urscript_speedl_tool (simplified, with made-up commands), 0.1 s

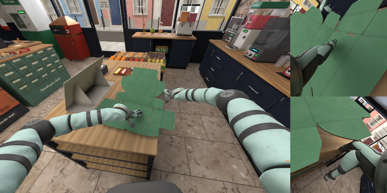R 161 544 592, -10 96 25, -32 -27 91, 81, tips 13 -10 103, 18 88 105, 3 89 105. L -71 561 371, -3 100 -4, -49 -5 -87, 25, tips 47 -87 62, 23 -120 82, 2 -129 85. Base. Camera 1417, 0 67 74, 100 -1 0

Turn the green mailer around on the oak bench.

right: speedl(in_tool([0.008, 0.063, 0.023, 0.00, 0.00, 0.00]), a=5)
right: rq_move(0)
right: set_thumb([0.000, 0.000, 0.000])
right: set_index([0.000, 0.000, 0.000])
right: set_middle([0.000, 0.000, 0.000])
left: speedl(in_tool([0.013, -0.002, 0.004, 0.00, 0.00, -0.11]), a=5)
left: rq_move(223)
left: set_thumb([0.000, 0.000, 0.000])
left: set_index([0.000, 0.000, 0.000])
left: set_middle([0.012, 0.001, 0.002])
set_base([0.000, 0.000, 0.00])
